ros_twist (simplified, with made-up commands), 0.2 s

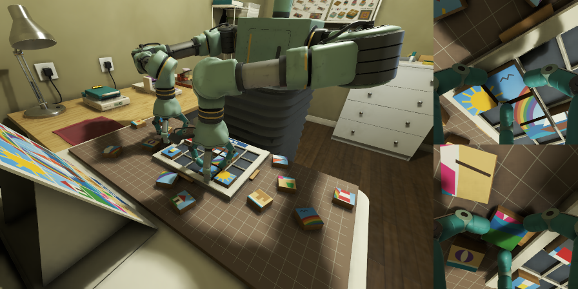R 462 -145 27, 0 2 -100, -17 99 2, 45, tips 0 -28 132, 28 14 132, -28 14 132. L 517 90 40, 0 2 -100, 5 -100 -2, 48, tips 0 31 135, 29 -15 135, -29 -15 135. Base. Camera 845 359 377, -68 -52 -52, -63 78 4

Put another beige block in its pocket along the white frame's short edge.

right_twist: {linear: {x: 0.000, y: 0.000, z: 0.000}, angular: {x: 0.00, y: 0.00, z: 0.00}}
right_gripper: {position: 0.030}
right_thumb: {thumb_x: 0.000, thumb_y: 0.006, thumb_z: -0.001}
right_index: {index_x: -0.009, index_y: -0.006, index_z: -0.006}
right_middle: {middle_x: 0.006, middle_y: -0.004, middle_z: -0.006}
left_twist: {linear: {x: 0.000, y: 0.006, z: 0.071}, angular: {x: 0.00, y: 0.00, z: 0.00}}
left_gripper: {position: 0.060}
left_thumb: {thumb_x: 0.000, thumb_y: 0.023, thumb_z: 0.020}
left_index: {index_x: 0.031, index_y: -0.018, index_z: 0.049}
left_middle: {middle_x: -0.023, middle_y: -0.011, middle_z: 0.041}
cmd_vel: {linear: {x: 0.000, y: 0.000}, angular: {z: 0.00}}
